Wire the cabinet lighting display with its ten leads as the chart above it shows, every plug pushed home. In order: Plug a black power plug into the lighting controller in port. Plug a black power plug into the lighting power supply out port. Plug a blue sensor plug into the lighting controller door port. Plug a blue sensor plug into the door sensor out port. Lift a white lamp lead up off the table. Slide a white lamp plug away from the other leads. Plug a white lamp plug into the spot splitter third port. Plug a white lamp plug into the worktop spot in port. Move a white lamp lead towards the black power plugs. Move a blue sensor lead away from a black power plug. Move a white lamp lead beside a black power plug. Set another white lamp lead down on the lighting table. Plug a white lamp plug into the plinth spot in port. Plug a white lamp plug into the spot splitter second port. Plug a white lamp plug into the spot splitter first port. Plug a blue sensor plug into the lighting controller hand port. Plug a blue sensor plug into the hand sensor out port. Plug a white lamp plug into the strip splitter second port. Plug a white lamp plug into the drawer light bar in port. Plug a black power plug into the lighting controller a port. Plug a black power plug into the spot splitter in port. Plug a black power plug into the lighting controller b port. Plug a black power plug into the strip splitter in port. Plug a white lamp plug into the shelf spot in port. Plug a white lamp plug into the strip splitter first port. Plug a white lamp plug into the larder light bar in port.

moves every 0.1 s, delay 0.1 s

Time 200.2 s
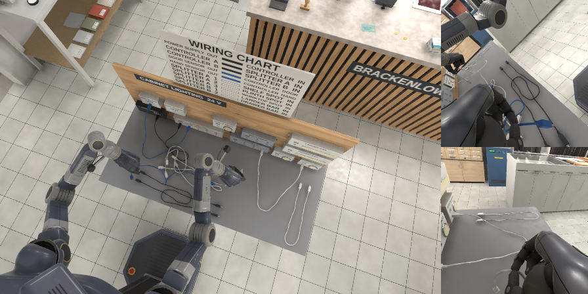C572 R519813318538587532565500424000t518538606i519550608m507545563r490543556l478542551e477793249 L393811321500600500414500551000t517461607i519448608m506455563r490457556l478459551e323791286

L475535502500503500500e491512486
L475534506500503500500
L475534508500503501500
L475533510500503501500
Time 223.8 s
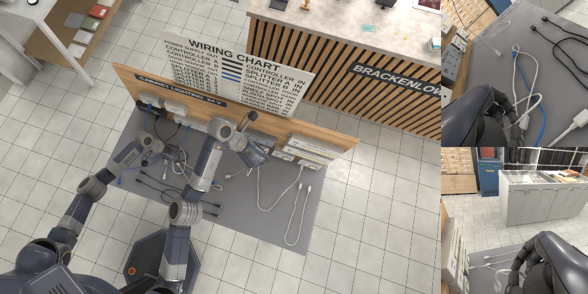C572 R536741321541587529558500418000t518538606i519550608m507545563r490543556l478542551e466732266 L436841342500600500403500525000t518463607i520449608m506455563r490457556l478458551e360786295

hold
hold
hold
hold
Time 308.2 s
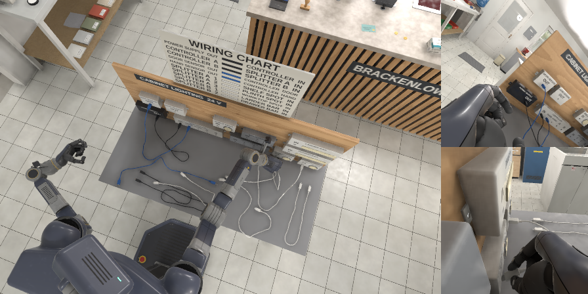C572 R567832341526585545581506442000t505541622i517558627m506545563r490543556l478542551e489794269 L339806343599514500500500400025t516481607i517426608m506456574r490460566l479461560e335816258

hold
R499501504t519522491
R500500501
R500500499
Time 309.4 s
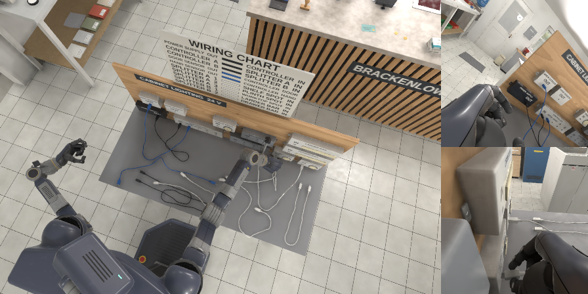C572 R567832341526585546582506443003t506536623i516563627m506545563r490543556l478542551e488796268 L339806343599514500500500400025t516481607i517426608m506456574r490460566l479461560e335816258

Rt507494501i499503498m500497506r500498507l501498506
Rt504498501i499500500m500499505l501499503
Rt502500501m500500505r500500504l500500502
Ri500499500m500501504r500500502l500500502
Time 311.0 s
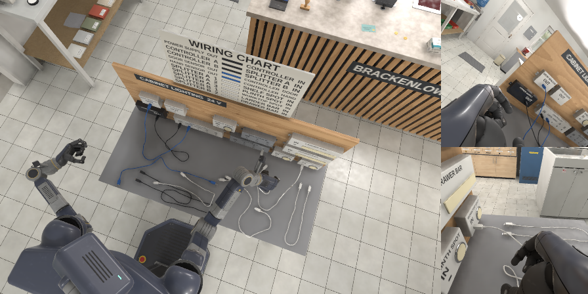C572 R557822313526585546582506443019t515523624i515570625m507544574r490541566l479539559e477813251 L339806343599514500500500400025t516481607i517426608m506456574r490460566l479461560e335816258

R492489474
R494493481
R497497489
hold
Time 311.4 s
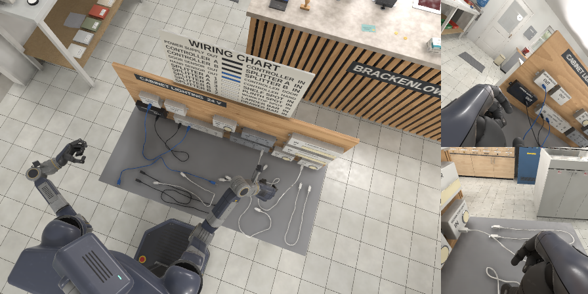C572 R554818305526585546582506443019t515523624i515570625m507544574r490541566l479539559e475816246 L339806343599514500500500400025t516481607i517426608m506456574r490460566l479461560e335816258

hold
hold
R496507505501502499500
R492516513502504498500
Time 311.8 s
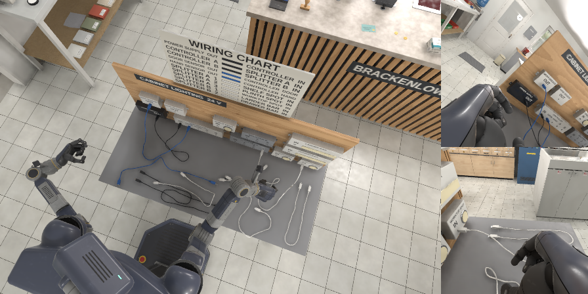C572 R553820306527585546581506442019t515523624i515570625m507544574r490541566l479539559e474816246 L339806343599514500500500400025t516481607i517426608m506456574r490460566l479461560e335816258

R488524520502505496500
R487529524503506495500
R490530529503507495500
R494529532503507495500
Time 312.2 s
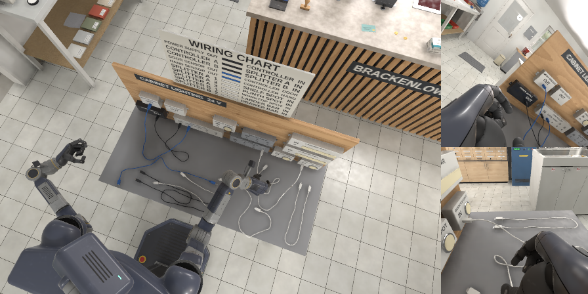C572 R549832317536581546576503435019t515523624i515570625m507544574r490541566l479539559e472816247 L339806343599514500500500400025t516481607i517426608m506456574r490460566l479461560e335816258

R500525532503507495500
R506520529502506496500
R508514522501504497500
R506510516501502499500
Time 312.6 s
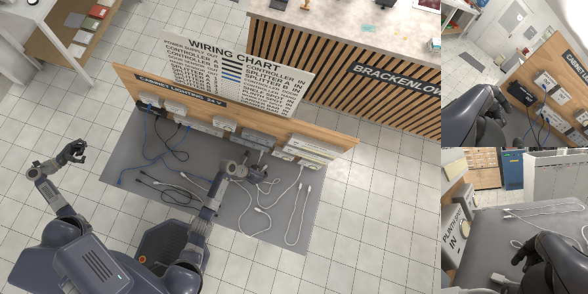C572 R551841330546577544570500429019t515523624i515570625m507544574r490541566l479539559e474810256 L339807344599514500500500400025t516481607i517426608m506456574r490460566l479461560e335816258

R503505508501501500500
hold
hold
hold
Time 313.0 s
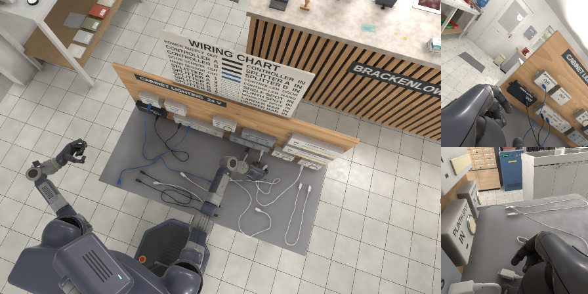C572 R551842332546577545569500428019t515523624i515570625m507544574r490541566l479539559e475808259 L339806343599514500500500400025t516481607i517426608m506456574r490460566l479461560e335816258

R506503498500497500500
R511506497500495500500t500501500
R509510497500496500500t500506499i500495499r500500499
R503511498t500504500i499497500r500499500
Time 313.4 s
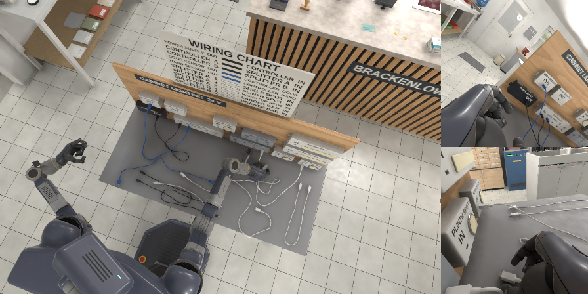C572 R554845332544577547573500432017t515525624i515569625m507544574r490541566l479539559e476809257 L339806343599514500500500400025t516481607i517426608m506456574r490460566l479461560e335816258

R500510498t500504499i500497499
R500507499t501511498i501490498m500500498r500500498l500500498
R501504499t500501500i500498500m499500500r500501500l500499500
Rt500508498i501491498m500500499r500501498l500500499
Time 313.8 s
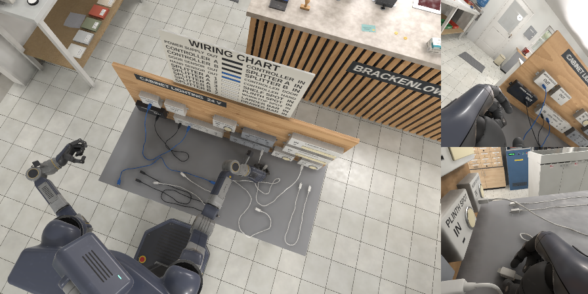C572 R554848332544577547573500432004t516533623i516561624m506544573r490540565l479539558e477809257 L339806343599514500500500400025t516481607i517426608m506456574r490460566l479461560e335816258

Rt499494502i499505502m500500502r500500501l500500501
Rt499498501i500500501
Rm500500501
Rt500510497i501490497m500500498r500500498l501500499
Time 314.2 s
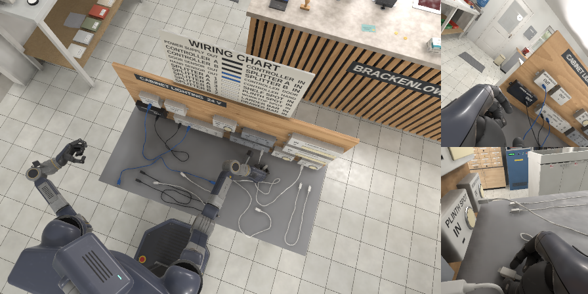C572 R555848332544577547573500432007t516531624i516563625m506544574r490540566l478539559e477809257 L339806343599514500500500400025t516481607i517426608m506456574r490460566l479461560e335816258

Rt501519494i503481493m500500497r500500497l501500497
Rt502522492i504479492m500500497
Rt500513496i502488496m500500497r500500497l501500497
Rt500506498i500494498m500500497r500500497
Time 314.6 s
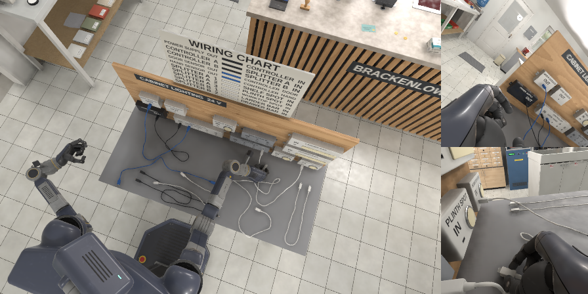C572 R554848332544577547573500432000t516536623i519558624m507544571r490540563l479539556e477809257 L339806343599514500500500400025t516481607i517426608m506456574r490460566l479461560e335816258

Rt500507498m500500497l500500498
Ri500493498m500500497r500500497l500500498
R500499498t500508498i501492498m500500497l500500498
R499492495500499500500m500500497r500501497l500501498
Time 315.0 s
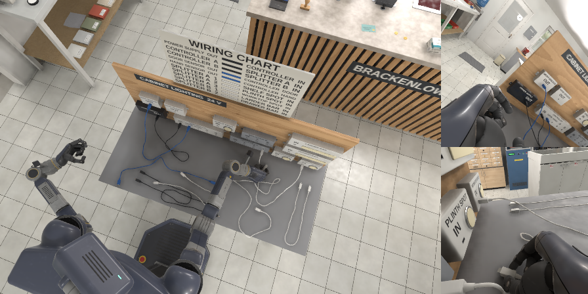C572 R554848332544577547573500432001t516535623i516559625m507544567r490540559l479539554e477810257 L339806343599514500500500400025t516481607i517426608m506456574r490460566l479461560e335816258

R498483492500498500500t500509498i501491497m500500497l500501498
R497473489500494501500t500510497i501490497m500500497r500501498
R499467485499489501500m500501498r500501498l500501499
R508472475498486501500
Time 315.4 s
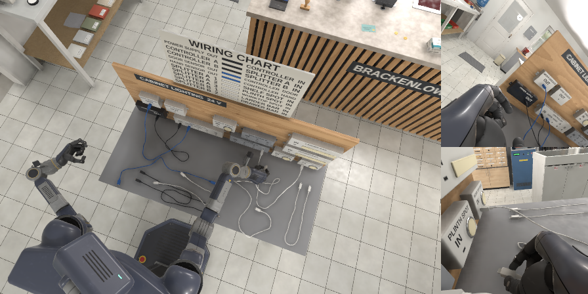C572 R553838328539577550579500439001t515535624i516559625m507544564r490541557l478541552e474814251 L339806343599514500500500400025t516481607i517426608m506456574r490460566l479461560e335816258

R518480471498485501500t501513496i502487495m500501499r500501499l500501499
R523490495498485501500t502516495i503484494r499502499
R523498524498486501500t501510497i502490496
R518501533499489500500t501512496i502488496
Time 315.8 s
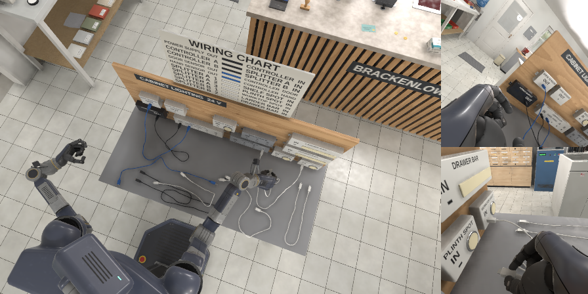C572 R561833326525580555591500458001t515536624i516559625m507545563r490543556l478542551e478814249 L339806343599514500500500400025t516481607i517426608m506456574r490460566l479461560e335816258

R512501528500493500500t501514495i502485495
R507499520500497500500t502517494i503483494
R504498512t502520493i503480492
R502499506t502518494i503482493
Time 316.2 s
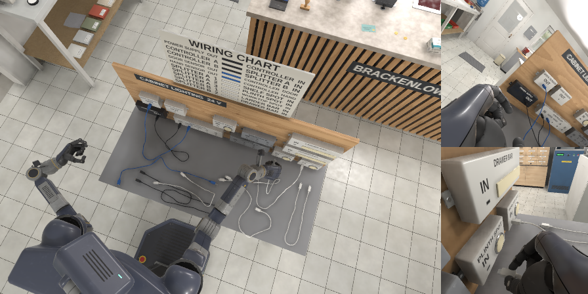C572 R565833336522580556593500464001t515536624i516558625m507545563r490543556l478542551e482809255 L339806343599514500500500400025t516481607i517426608m506456574r490460566l479461560e335816258

Rt501510497i502489496
hold
hold
R501500501502501499500i502489496
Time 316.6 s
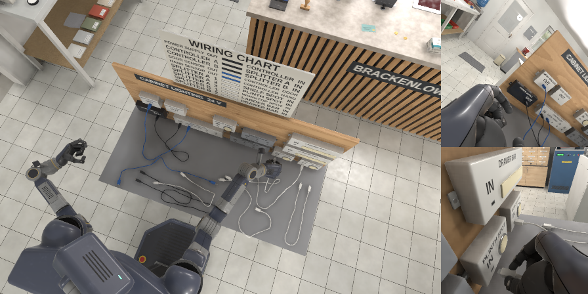C572 R565833337522580556593500464001t515536624i516559625m507545563r490543556l478542551e483809256 L339806343599514500500500400025t516481607i517426608m506456574r490460566l479461560e335816258

R502499504503501499500
R502499505
R502499503
R501499502
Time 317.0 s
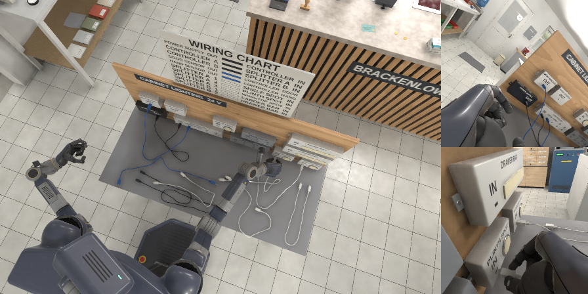C572 R566833339523578558593500463001t515536624i516559625m507545563r490543556l478542551e483808257 L339806343599514500500500400025t516481607i517426608m506456574r490460566l479461560e335816258

R501499501
R501500501500501500500
R501500502t503512496i502488496
R500500503500501500500t503515495i502485495
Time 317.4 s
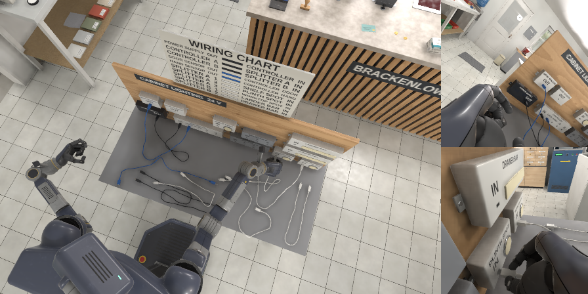C572 R566833340524579557592500462001t514536624i516559625m507545563r490543556l478542551e484807258 L339806343599514500500500400025t516481607i517426608m506456574r490460566l479461560e335816258

R500500503501502500500t504517493i503483493
R500500503t504519493i503480492
R500500503500500500500t505521491i504478490
Rt506523490i505475488
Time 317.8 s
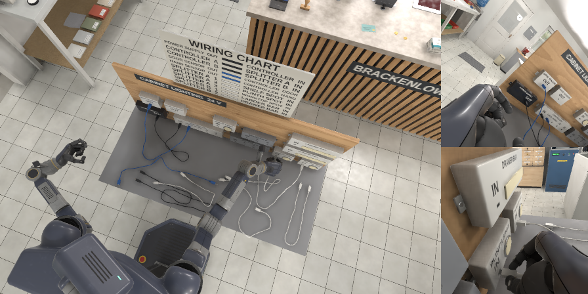C572 R566833340525578557592500460000t513537623i516559625m507545563r490543556l478542551e484806258 L339806343599514500500500400025t516481607i517426608m506456574r490460566l479461560e335816258

hold
Ri505476489
R499499504500502500500
R499499506499504500500
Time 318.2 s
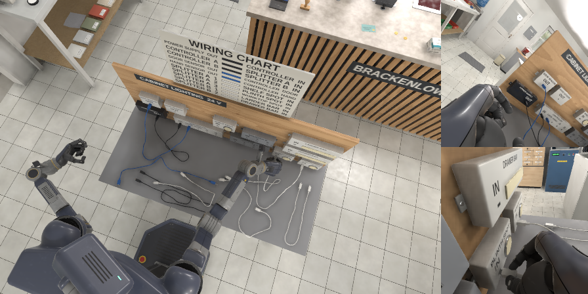C572 R566833340525579556591500459000t513537623i516559625m507545563r490543556l478542551e484806259 L339806343599514500500500400025t516481607i517426608m506456574r490460566l479461560e335816258

R499499507499503500500
R500499507500502500500
hold
Rt505523490i505474488
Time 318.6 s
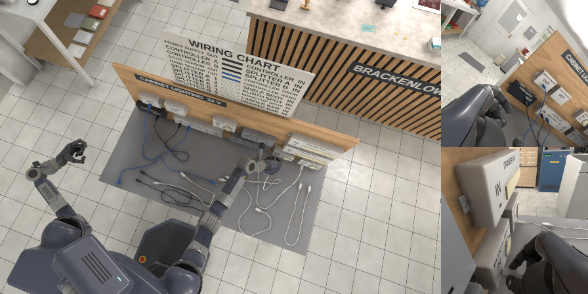C572 R566832341528580554589500455000t513538623i516559625m507545563r490543556l478542551e484804261 L339806343599514500500500400025t516481607i517426608m506456574r490460566l479461560e335816258

hold
hold
R499500506t507526488i506471486
R499499506501500500500t507527487i506470485
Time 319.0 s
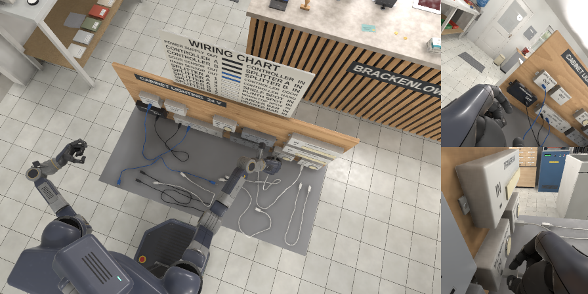C572 R566832341528580554589500454000t512538623i516559625m507545563r490543556l478542551e484804261 L339806343599514500500500400025t516481607i517426608m506456574r490460566l479461560e335816258

R499501506
R499503507501500500500
R499501507
R499498508
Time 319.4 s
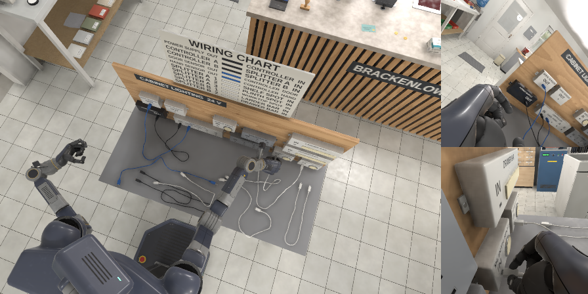C572 R567833341529579554588500453000t511539622i516560625m507545563r490543556l478542551e485803262 L339806343599514500500500400025t516481607i517426608m506456574r490460566l479461560e335816258

R499499508
R499502508
hold
R499500508
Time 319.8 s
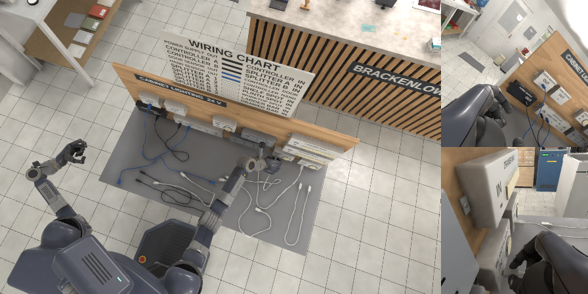C572 R567833341529579553588500453000t510540622i516560625m507545563r490543556l478542551e485803262 L339806343599514500500500400025t516481607i517426608m506456574r490460566l479461560e335816258

hold
hold
hold
hold
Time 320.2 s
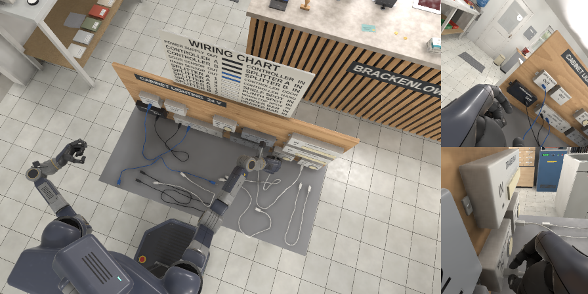C572 R567833342529579554588500453000t511540622i516560625m507545563r490543556l478542551e485803262 L339806343599514500500500400025t516481607i517426608m506456574r490460566l479461560e335816258

R497501507501503500500
R497501508501506500500
hold
hold
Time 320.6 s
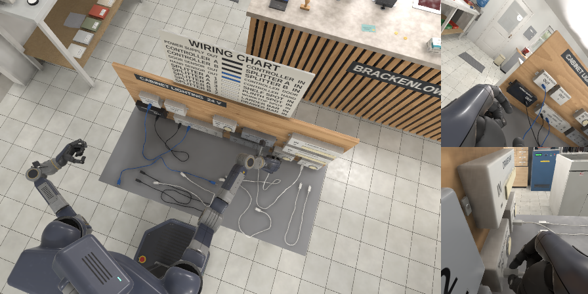C572 R567833342532579552585500447000t511540622i516560625m507545563r490543556l478542551e485801264 L339806343599514500500500400025t516481607i517426608m506456574r490460566l479461560e335816258

R498501506501499500500
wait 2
R501500503
R502500500t507525489
R503500498t506518493i504477490m500500502r500499502l500499501
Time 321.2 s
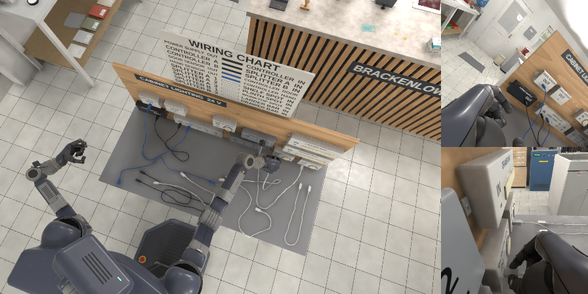C572 R567833342532579552585500447000t511539622i516560625m507545563r490543556l478542551e485801264 L339806343599514500500500400025t516481607i517426608m506456574r490460566l479461560e335816258

R503500498t505502499i502492497m500499506r500498506l501498505
R502499498t504491502i499504500m500497509r500499506
R501498498t503491502i494504500m499498508r500498508l501499507
R498493489t503484502i495513500m499500506
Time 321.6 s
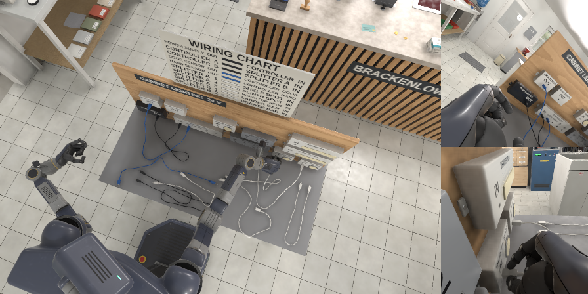C572 R567832342532579553585500448003t514534623i518561625m507543570r490541561l478540555e485802263 L339806343599514500500500400025t516481607i517426608m506456574r490460566l479461560e335816258

R493487478500499500500t501489500i497510500m500500502
R491486473500493500500t500494500i499506500m500501502
R490489473500487500500
R488494478500483500500
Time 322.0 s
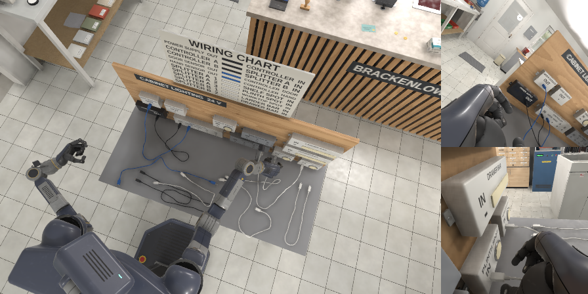C572 R564828333528579555589500454019t515522624i515571625m506543574r490540566l479539559e480811254 L339806343599514500500500400025t516481607i517426608m506456574r490460566l479461560e335816258

R484498483501481500500
R481500487501481500500
R480500489500481499500
R479501491500481499500
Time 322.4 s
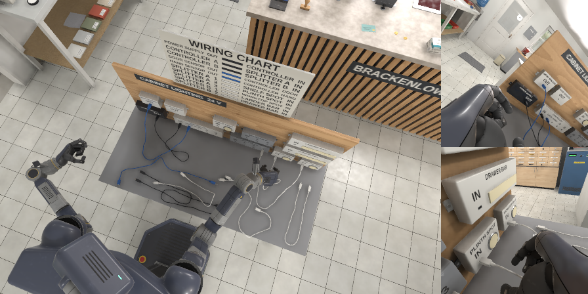C572 R556827326512579561598500481019t515523624i515571625m506544574r490540566l479539559e476818242 L339806343599514500500500400025t516481607i517426608m506456574r490460566l479461560e335816258

R479502491501481500500
R479502492501481501500
R479502493500480501500
R479503493500480500500
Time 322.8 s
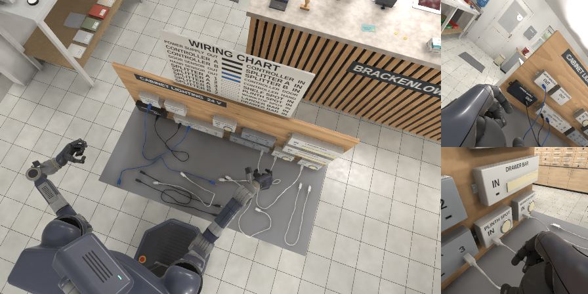C572 R545828323494578562600500509019t515523624i515571625m506544574r490540566l479539559e474821234 L339806343599514500500500400025t516481607i517426608m506456574r490460566l479461560e335816258

R479504493501481500500
R479503494501481500500
R479503495500481500500
R478503495500480501500
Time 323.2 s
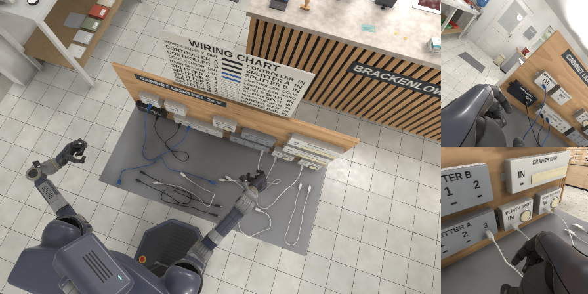C572 R535829321477578558593499538019t515523624i515571625m506544574r490540566l479539559e473822228 L339806343599514500500500400025t516481607i517426608m506456574r490460566l479461560e335816258

R478503495501480501500
R479504495501481500500
R479504495500481500500
R478504495500481501500
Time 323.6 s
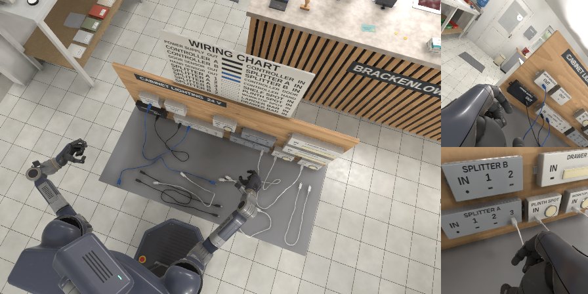C572 R525831319461578549577499563019t515523624i515571625m506544574r490540566l479539559e474823227 L339806343599514500500500400025t516481607i517426608m506456574r490460566l479461560e335816258

R478504496500481501500
R478505496500481500500
R479505496500481500500
R478505496500481501500
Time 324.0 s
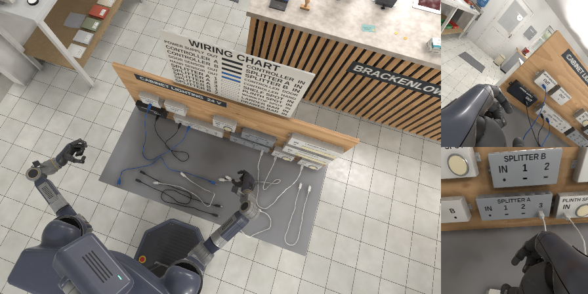C572 R514833317448578536556500583019t515523624i515571625m506544574r490540566l479539559e475822227 L339806343599514500500500400025t516481607i517426608m506456574r490460566l479461560e335816258

R478506496500480501500
R479508496500480501500
R482511496500482501500
R488515498501485500500
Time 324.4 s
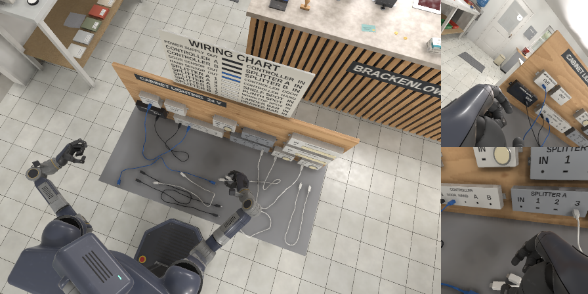C572 R504836315439577519529500596019t515523624i515571625m506544574r490540566l479539559e477822230 L339806343599514500500500400025t516481607i517426608m506456574r490460566l479461560e335816258

R494517499501489500500
R498512499500494500500
hold
hold
